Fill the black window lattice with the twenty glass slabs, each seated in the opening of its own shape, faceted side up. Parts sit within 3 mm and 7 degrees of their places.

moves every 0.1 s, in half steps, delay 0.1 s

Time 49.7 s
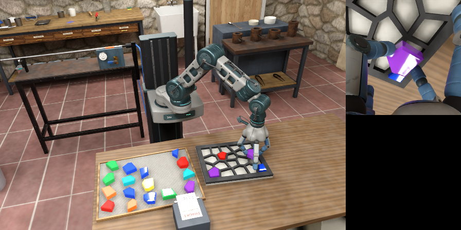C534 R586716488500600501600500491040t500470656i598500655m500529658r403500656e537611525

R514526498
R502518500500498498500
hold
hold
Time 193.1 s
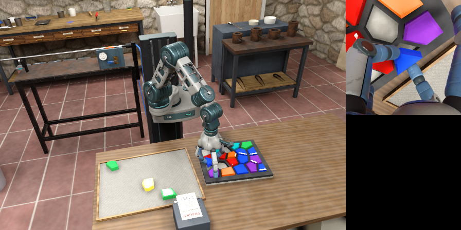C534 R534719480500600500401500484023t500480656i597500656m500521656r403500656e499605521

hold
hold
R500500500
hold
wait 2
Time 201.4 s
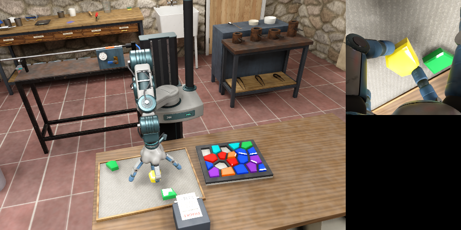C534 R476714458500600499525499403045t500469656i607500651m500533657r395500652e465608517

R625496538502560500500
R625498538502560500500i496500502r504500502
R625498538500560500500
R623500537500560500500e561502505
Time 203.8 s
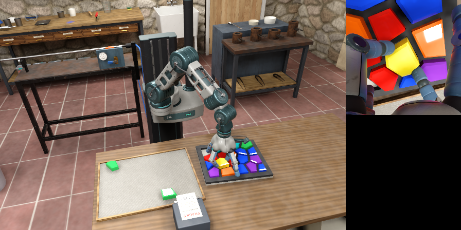C534 R549722481500600500418500443045t500469656i598500656m500533657r403500656e509610518

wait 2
R500500500
Rt500514495m500475489
Rt500505499m500491497
Rt500499500m500501500
Rt500497500m500503500
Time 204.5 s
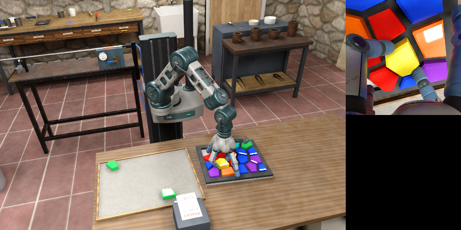C534 R549722481500600500418500443046t500468657i598500656m500533657r403500656e509610518

Rt500497500m500504500
Rm500503500
hold
Rt500497500m500504501
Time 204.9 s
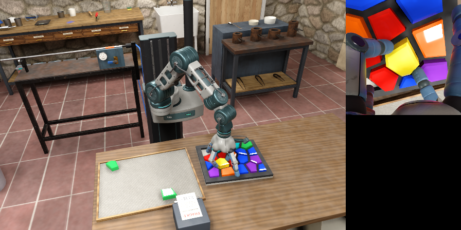C534 R549722481500600500418500443049t500466656i598500656m500535657r403500656e509610518

R500500500
R500492500t500497500m500505501
R500482500t500497501
R500472500t500499500
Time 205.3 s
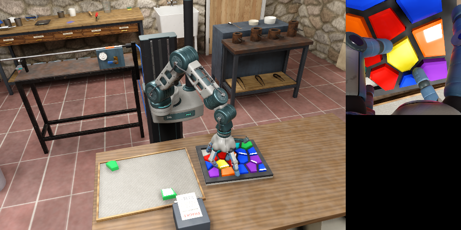C534 R549721481500600500418500443054t500464656i598500656m500537657r403500656e508610519

R500468500t500499501i513500493m500501500r487500493
R500478500i515500491m500499500r482500490
Rt500499501i515500491m500499500r480500488
Ri511500492r485500489
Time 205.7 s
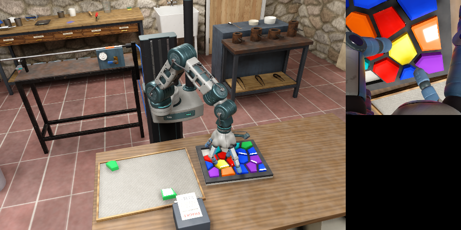C534 R549716481500600500418500443057t500463657i609500650m500539657r390500649e507608520

R500500500t500499500i511500492r490500492
Rr493500494
R495492497500498500500i506500495
R488482493500494500500i504500496
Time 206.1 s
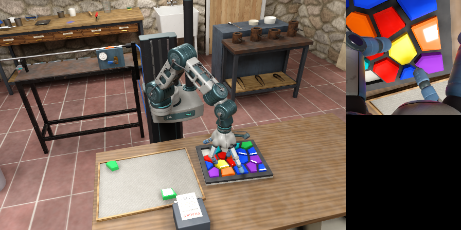C534 R549716481500600500418500443057t500462657i620500642m500538657r378500640e507608520

R473476482500484500500i503500497
R453476469500474500500r499500499
R431480456500464500500
R411486444500454500500
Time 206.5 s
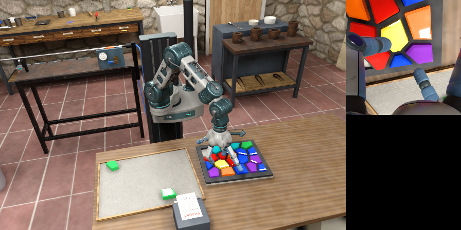C534 R541711476500600500427500432057t500462657i624500639m500538657r377500639e502606521

R402492438500448500500
R399498435500446500500e440514476
R399500435500444500500
R397500436500444500500
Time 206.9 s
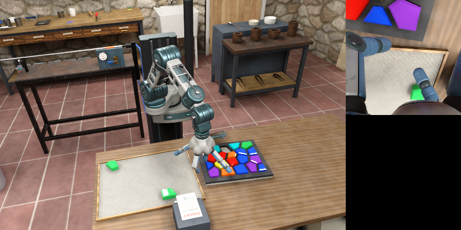C534 R521710463500600500458500409057t500462657i624500638m500538657r376500638e490607517

R399502435500446500500
R403506436500448500500
R409512443498452500500
R421520450498456500500
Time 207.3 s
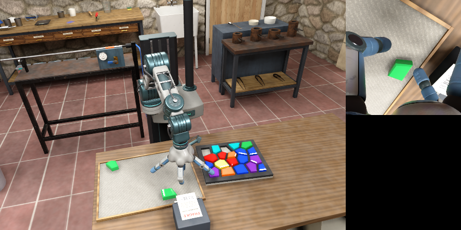C534 R500710449501600501496501400057t500462657i624500638m500538657r376500638e480611510

R438526460499466502500
R455532470499476502500
R473532482498484500500
R485526491
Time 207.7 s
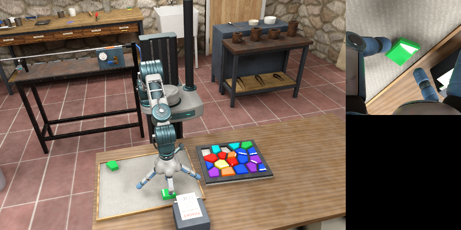C534 R488716442500600500519500402057t500462657i624500638m500538657r376500638e474617504

R495518497500498500500
hold
hold
hold
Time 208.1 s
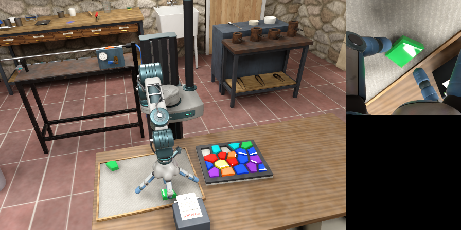C534 R487719441500600500521500402057t500462657i624500638m500538657r376500638e474619502

R500514502t500504500m500495500
R500528502500502500500
R500532500t500504500m500495500
R500522500t500504500m500495500
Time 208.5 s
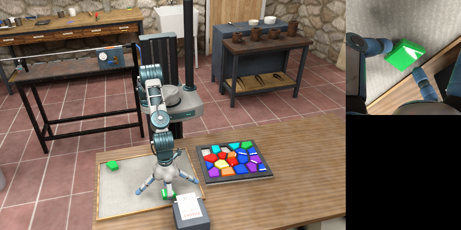C534 R487723441500600500520500402050t500465657i624500638m500534657r376500638e474620502

R500512500t500504500m500495500
Rt500504500m500495500
Rt500504500m500495500
Rt500504500m500495500
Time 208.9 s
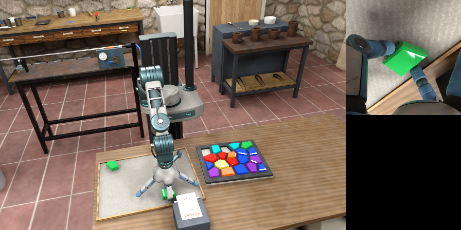C534 R487725441500600500520500402041t500470657i624500638m500529657r376500638e474621500

Rt500504500m500501500
Rt500504498m500493497
Rt500511495i497500503m500480491r503500503
Rt500518491i494500505m500469484r506500506
Rt500519491i493500506m500468483r507500506
R500492500t500519491i493500506r508500506
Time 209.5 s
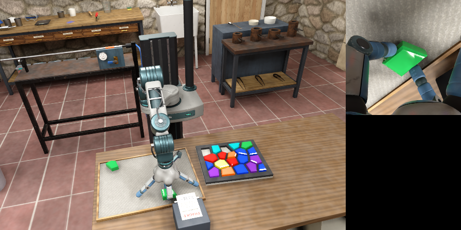C534 R487726441500600500520500402035t500473657i622500640m500527657r378500640e474621500

R500482500i493500505r507500506
R504466507500506500500i493500505r507500505
R513454519500516500500i493500505r507500505
R529448540500528500500i493500505r506500504
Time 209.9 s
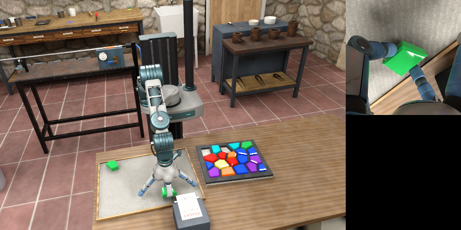C534 R487722442500600500519500402035t500473656i613500647m500527657r387500647e474619502

R544456561500544500500i493500505m500469483r505500503
R554470575500556500500i496500502r504500502e514460554
R558484582500560500500i500500499r504500502
R559492584502562500500i503500498r504500502
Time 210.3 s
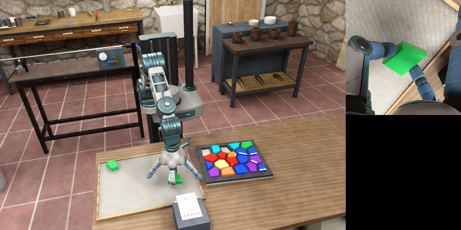C534 R495713453500600499489499401035t500473656i606500652m500527657r394500652e476610512

R559496584502562500500r505500503
R561498584502562500500
R559500584502562500500
R559500584502562500500
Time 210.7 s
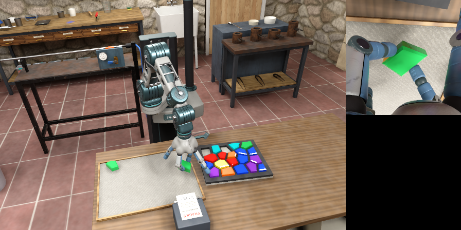C534 R508712471500600499447499415035t500473656i608500651m500527657r399500654e481604522

R559498584502562500500
R560500582500560500500
R558502582500560500500
R555506577502558500500
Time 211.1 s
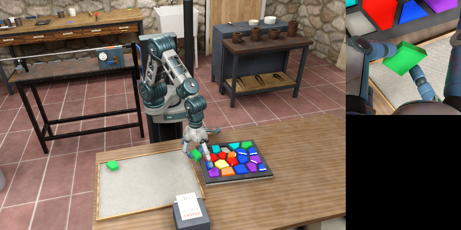C534 R520712488500600499415499447035t500473656i608500651m500527657r400500655e486599530

R548510568502552500500
R539518556502542500500
R529526542500530500500
R517528527500518500500
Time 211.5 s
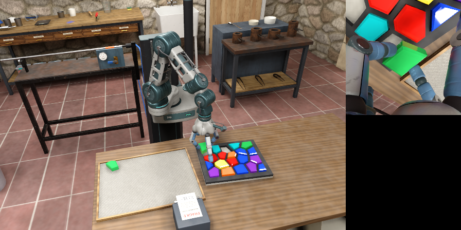C534 R530715503500600500402500482035t500473656i608500651m500527657r400500655e491598535

R507524511
R502516501501502498500
hold
R498500500500500500500
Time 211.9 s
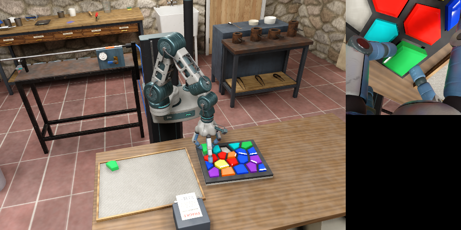C534 R533720506500600500400500491035t500473656i608500651m500527657r400500655e496599533

hold
R500500500
Rt500517493i504500497r495500497
Rr492500495
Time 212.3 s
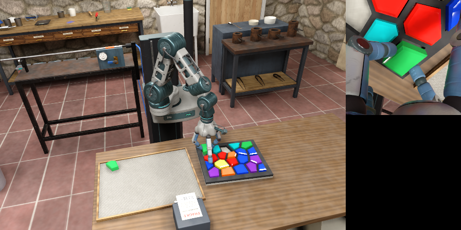C534 R533720506500600500400500491035t500473656i608500651m500527657r400500655e496599533

Ri504500497r490500494
Ri504500497r490500493
Ri504500497r490500493
Rt500518492i504500497r492500494
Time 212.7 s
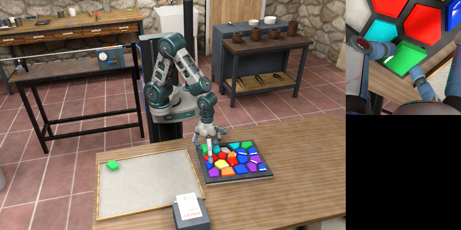C534 R533720506500600500400500491035t500472657i613500648m500526657r390500649e496599533

Ri504500497r491500493
Ri504500497r492500493
hold
hold
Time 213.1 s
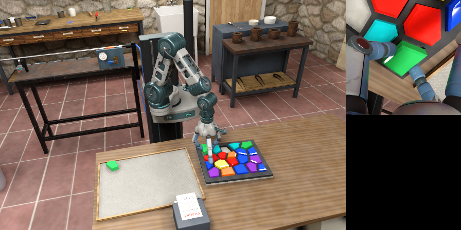C534 R533720506500600500400500491035t500472657i617500644m500526657r380500642e496599533

hold
R498500500500502500500
R498504500e495506497
R500506500
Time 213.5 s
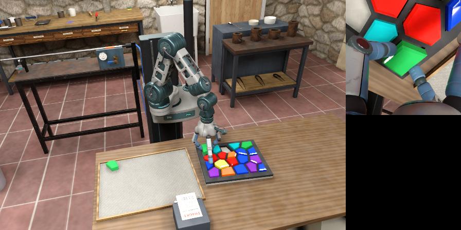C534 R533721506500600500400500491035t500472657i619500643m500526657r377500639e496599533

R500506498
R500506500
R500506500
hold
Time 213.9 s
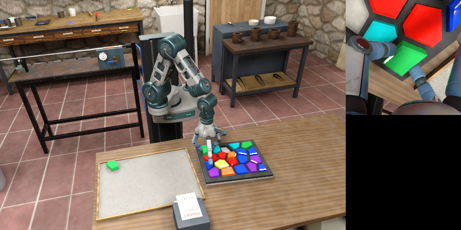C534 R532722506500600500400500491035t500472657i619500643m500526657r377500639e496600532

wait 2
Rt500509497i502500498m500484493r498500499
Rt500501500i499500500m500501500r501500500
Rt500498500i499500500m500502500r501500500
Rt500496500i499500501m500503500
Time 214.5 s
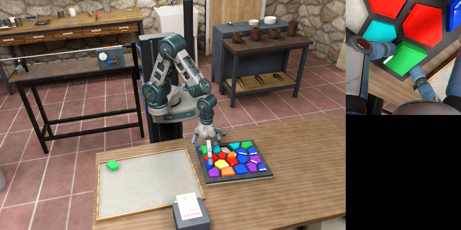C534 R532722506500600500400500491037t500472657i619500643m500529658r377500638e496600532

hold
Rr499500499
Rt500496501r498500499
hold
R500496500t500496501
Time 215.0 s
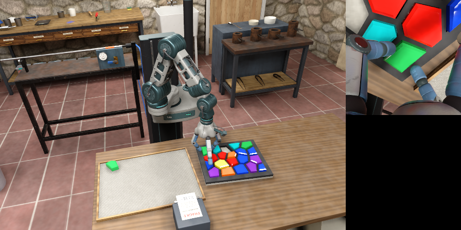C534 R532722506500600500400500491041t500471656i619500643m500530657r378500639e496600532

R502486500t500496501
R500476500t500496501
R500468500t500499500i502500498m500502500
R500472500t500501500i504500497r499500500
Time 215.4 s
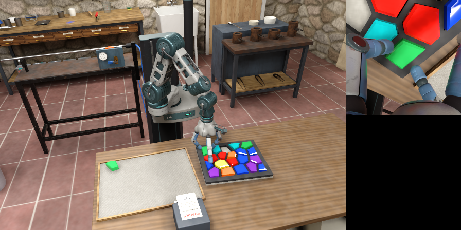C534 R533719506500600500400500491045t500466657i618500643m500530657r377500639e494599534

R500486500i504500496
Ri504500497
R500500500
Ri502500498
R498498500t500494500m500506500
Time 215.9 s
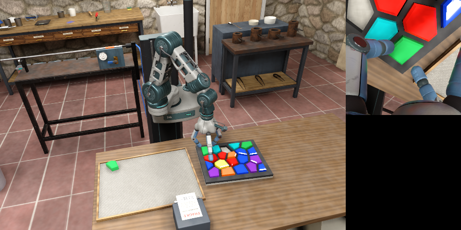C534 R533716506500600500400500491046t500468657i622500640m500532658r376500638e492598535

R489488499500498500500
R478476495
R452474492500494500500
R427478488500490500500
